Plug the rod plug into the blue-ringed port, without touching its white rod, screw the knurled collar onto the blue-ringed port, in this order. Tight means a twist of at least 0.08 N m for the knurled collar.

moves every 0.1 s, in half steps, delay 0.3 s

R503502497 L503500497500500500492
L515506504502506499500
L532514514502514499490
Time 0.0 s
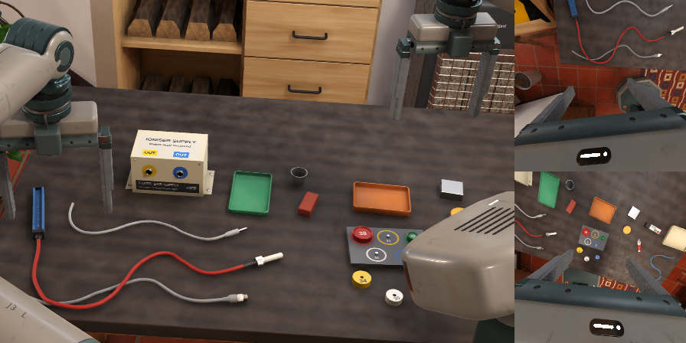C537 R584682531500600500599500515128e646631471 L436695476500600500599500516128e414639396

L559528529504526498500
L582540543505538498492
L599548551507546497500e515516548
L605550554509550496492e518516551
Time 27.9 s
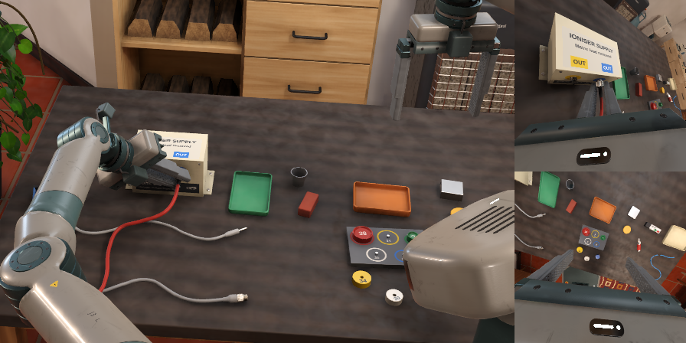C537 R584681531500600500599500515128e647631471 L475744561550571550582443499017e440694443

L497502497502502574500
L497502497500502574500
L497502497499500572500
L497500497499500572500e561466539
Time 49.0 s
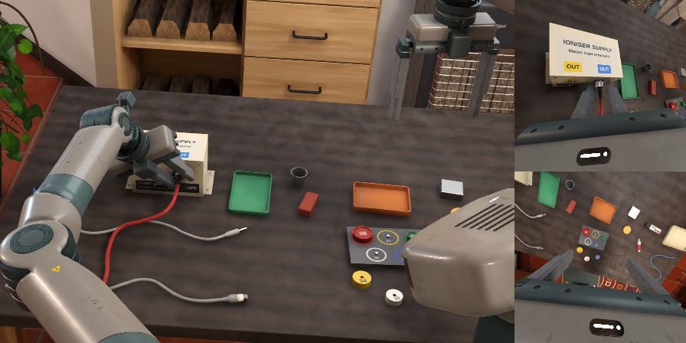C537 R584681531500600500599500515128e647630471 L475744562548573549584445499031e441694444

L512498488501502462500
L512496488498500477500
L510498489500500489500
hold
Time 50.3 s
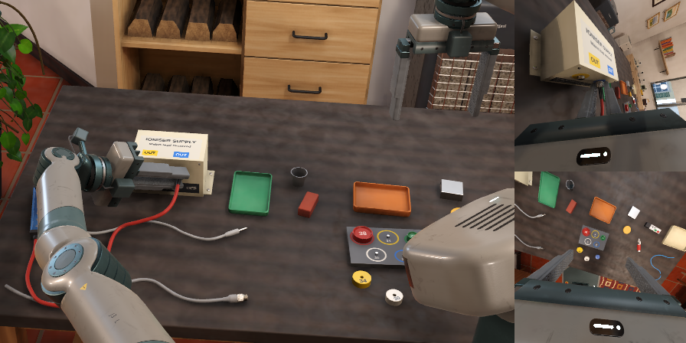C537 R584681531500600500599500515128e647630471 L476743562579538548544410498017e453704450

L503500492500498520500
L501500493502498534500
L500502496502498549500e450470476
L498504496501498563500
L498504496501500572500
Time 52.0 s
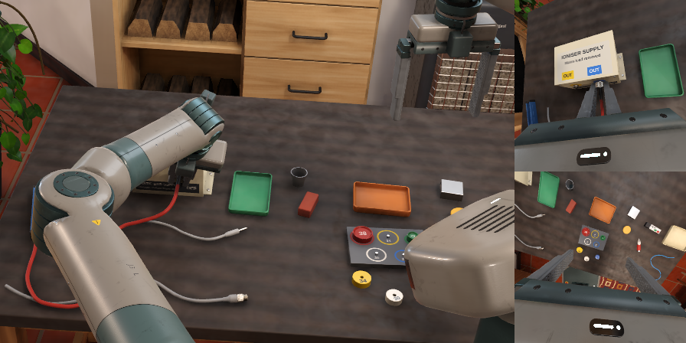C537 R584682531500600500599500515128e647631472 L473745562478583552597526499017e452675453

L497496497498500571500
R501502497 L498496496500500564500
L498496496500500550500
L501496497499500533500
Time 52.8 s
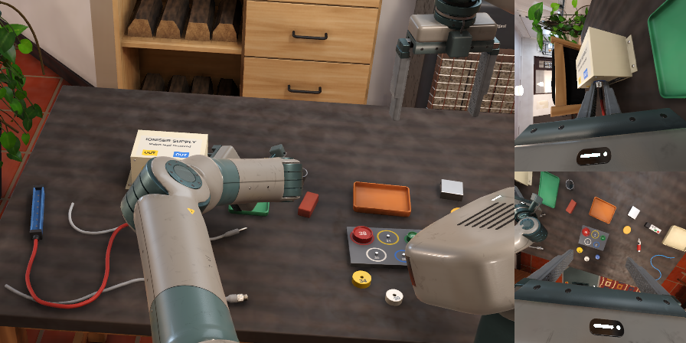C537 R584682531500600500599500515128e647630472 L472744562425540552547588500017e481679464

L504502498500500496500
Re469500505 L503502497499502483500e466486491
L503502497499502463500
L505504496499500439500
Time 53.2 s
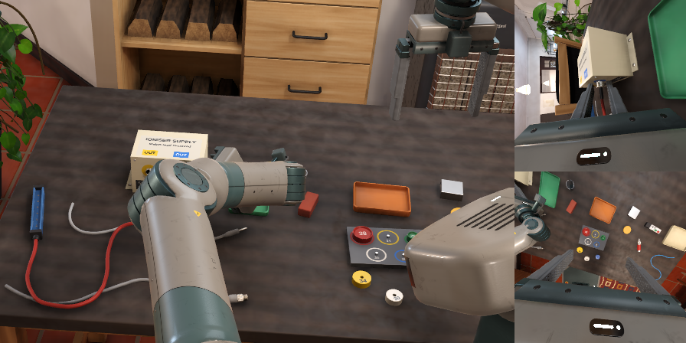C537 R584682531500600500599500515128e647630472 L471743562423538551544590500031e483680464

L505504496498500422500
L507504497499500413500e378484451
L510502498498502411500e380498446
L511500500500502410500e389514446
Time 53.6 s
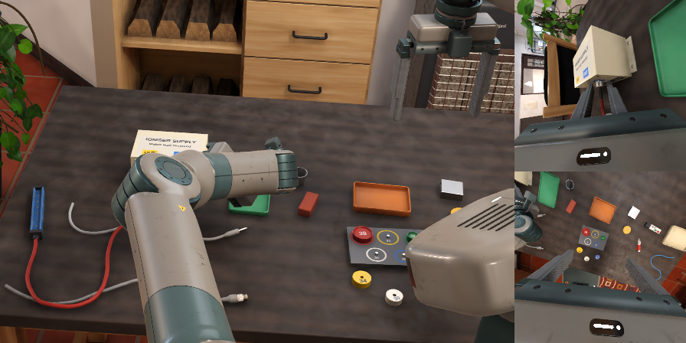C537 R584682531500600500599500515128e646630471 L472744562436557551566575500031e470675461

L511500500500502410500e396530443
L510500498500502410500
L510498498500502410500
L508496499500500410500
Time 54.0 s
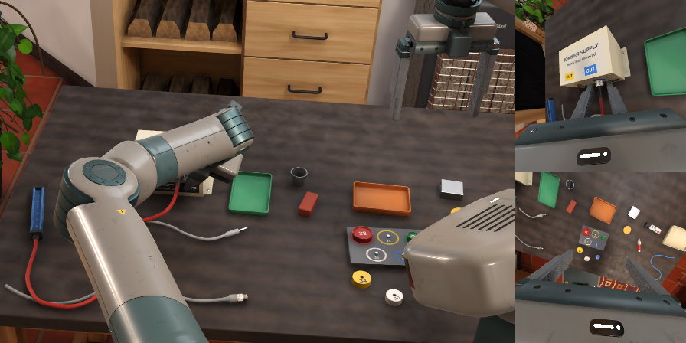C537 R584681531500600500599500515128e646630471 L473745561469580551593537499031e456673455

L508496499499500409500
L508496499501500408500
L506496499503502411500
L505496498501502419500
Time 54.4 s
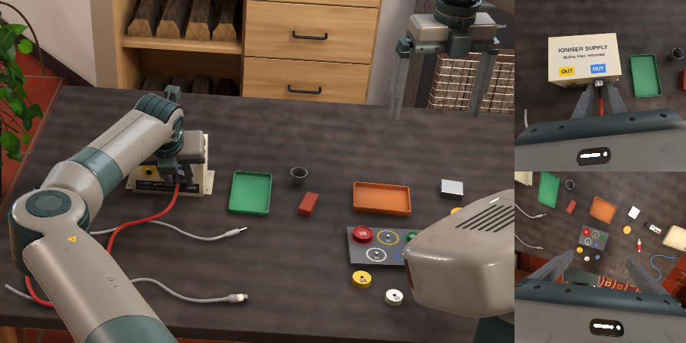C537 R584681531500600500599500515128e647631471 L475745561522584549597476499031e441685445

L508498494499502424500
L510498493500500436500
L510498493501500452500
L509496492500502465500
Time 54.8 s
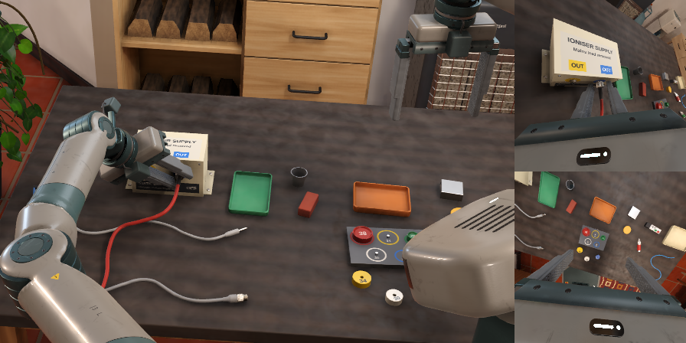C537 R584682531500600500599500515128e647631471 L475744562558565549575434498031e441697444

L512498488500502476500
hold
hold
L507496486
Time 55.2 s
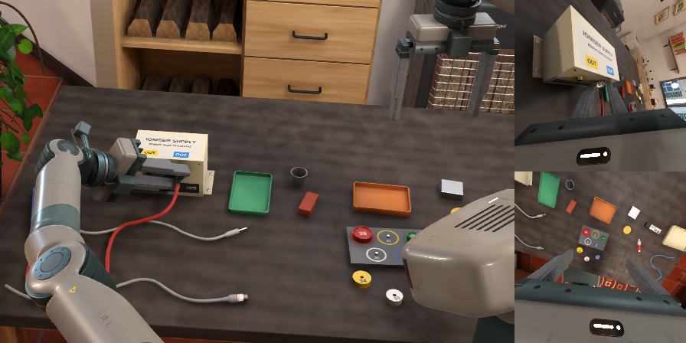C537 R584681531500600500599500515128e647631471 L475743562578541548548412498031e453704450

hold
hold
hold
hold
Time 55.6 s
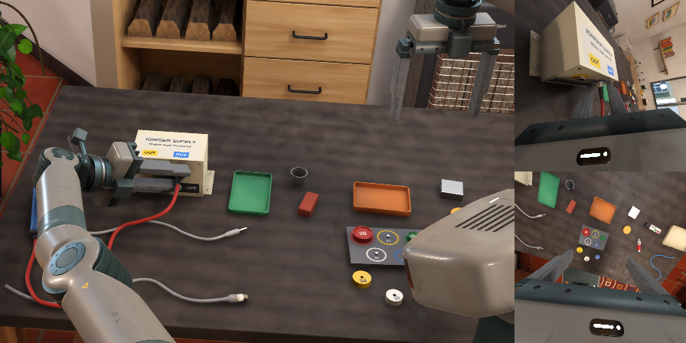C537 R584682531500600500599500515128e647631471 L476743562579538548544410498031e453704450

hold
L506496489500500500477
hold
hold
hold
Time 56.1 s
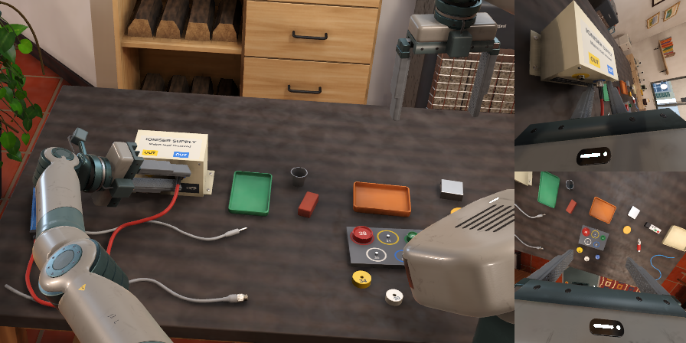C537 R584682531500600500599500515128e647631471 L476743562579538548544410498031e452705449

L507498490500498504500
L504498494501498513500
L502500495501498522500
L502500495500498535500e461480480
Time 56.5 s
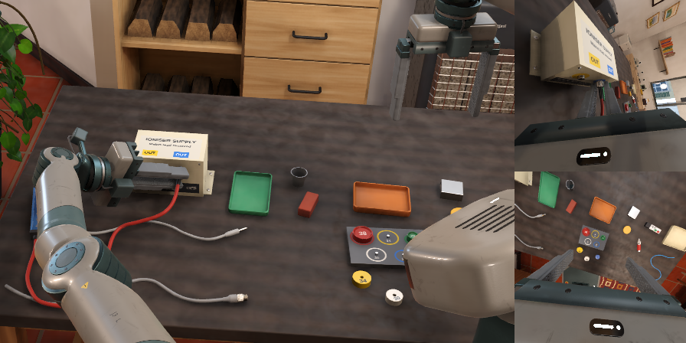C537 R584682531500600500599500515128e647631471 L476743562579538548544410498017e453704450

L499502498501498552500
L497504499502498565500
L497504499504498573500
L497504499504500575500
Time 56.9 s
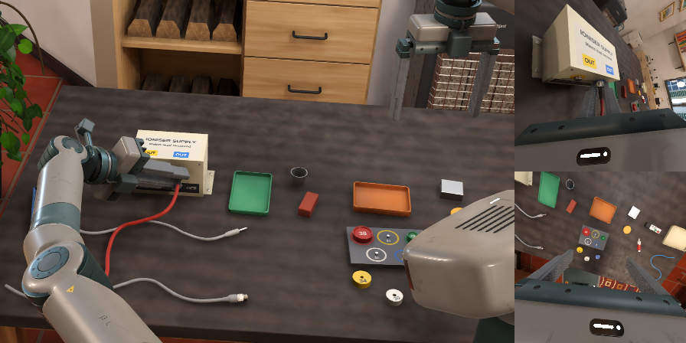C537 R584681531500600500599500515128e647631471 L476744562572550548558419499017e448703446

L497502499503500575500
L497502499502500574500e510434513
Re469496505 L497502499502502574500
Re469498503 L497502499502502574500e534442527
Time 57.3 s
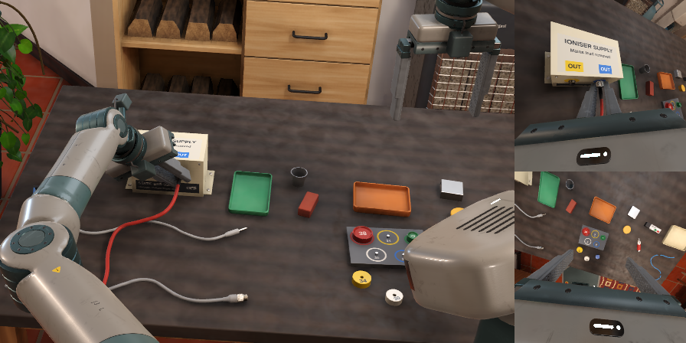C537 R584681531500600500599500515128e647631471 L475744562541576550588453499017e441692444

R504502498 L497502499502502574500
L496500500500500574500
L496500500500500574500
L496498500500500574500
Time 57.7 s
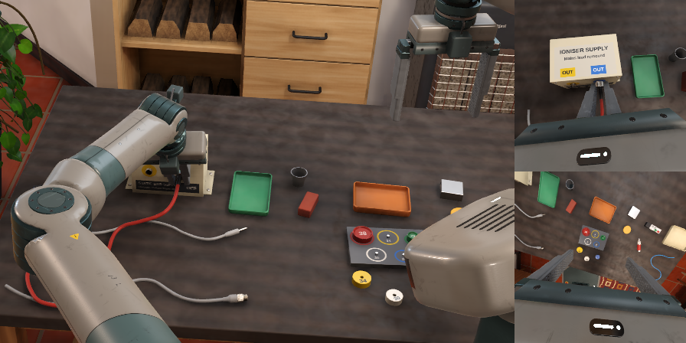C537 R584682531500600500599500515128e646630471 L474745562497586551600505499017e447676449

L496498500500500574500e578492538
L495498498500500574500
L495496498500500574500
L496496500499500572500
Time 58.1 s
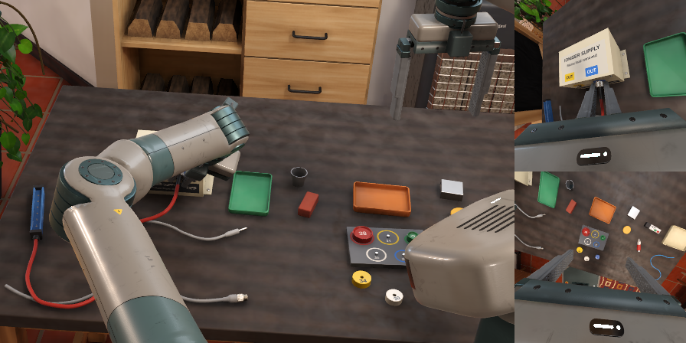C537 R584681531500600500599500515128e646630471 L473744562458574552587550499017e461672457

L497494499500498564500
L499496498499500548500
L499496498500500530500e518536507
L499498498500500515514
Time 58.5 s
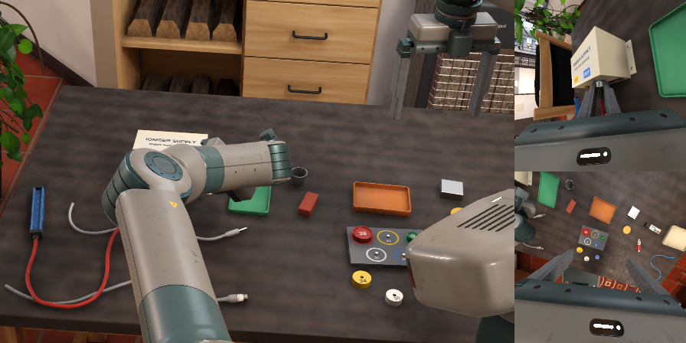C537 R584681531500600500599500515128e646630471 L472744562432552552560580500017e474674462

hold
hold
hold
L504502498499500494500
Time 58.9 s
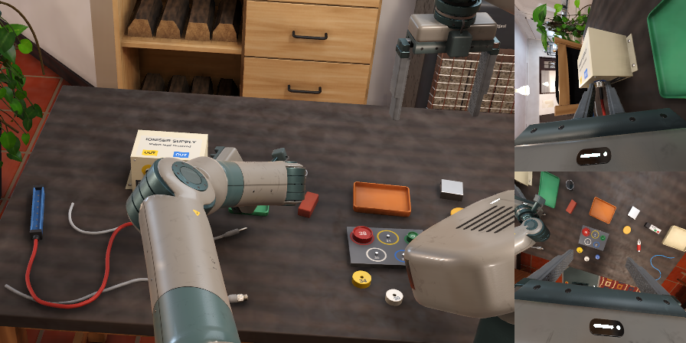C537 R584681531500600500599500515128e646630471 L471743562424538552545590500031e482679464

L504504498499500478500
L503504497499500459500
L503504497499500437500
L505504498498500420500
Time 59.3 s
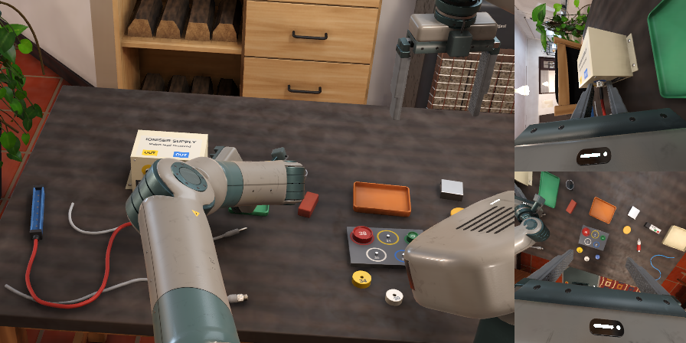C537 R584681531500600500599500515128e646631471 L472744562425542552549587500031e481679464

L507502497499502413500
L510502498500502410500e379504444
L510502498500502410500e391516445
L511500500499502409500
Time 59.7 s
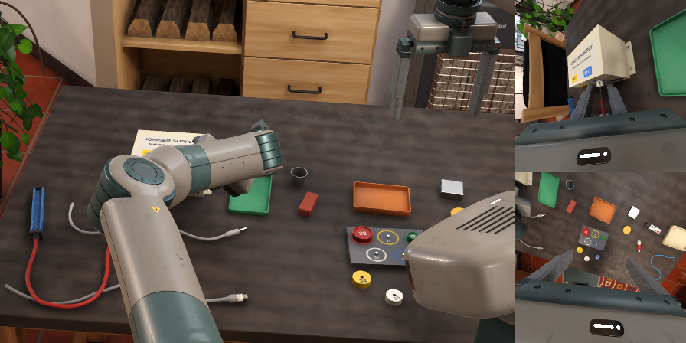C537 R584681531500600500599500515128e646631471 L472744562450570551581559499031e464675458

L511500500499502409500
L509498500499500409500
L509498500500500410500
L508498499500500410500
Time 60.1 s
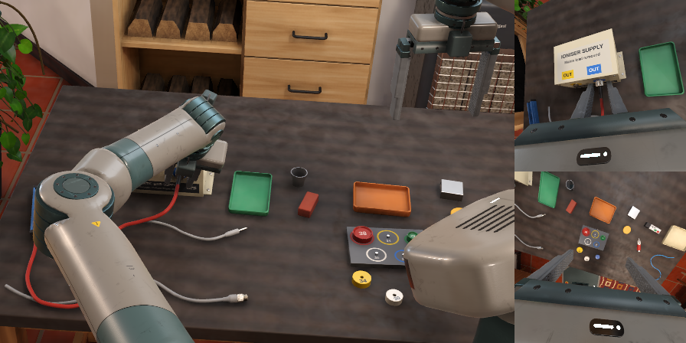C537 R584681531500600500599500515128e646630471 L473745562489586550599514498031e451676452

L508496499502502410500
L507496497502500414500
L507496497502500420500
L509496496501500428500
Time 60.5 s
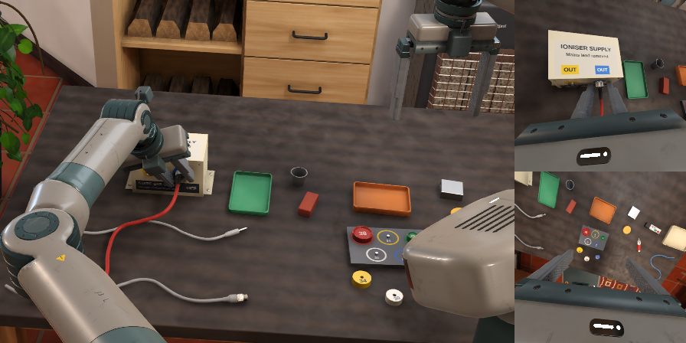C537 R584681531500600500599500515128e647630471 L475744562541577549589454499031e441691444

L508496494499502439500
L509496492500502450500
L513496490501502467500
L512498488
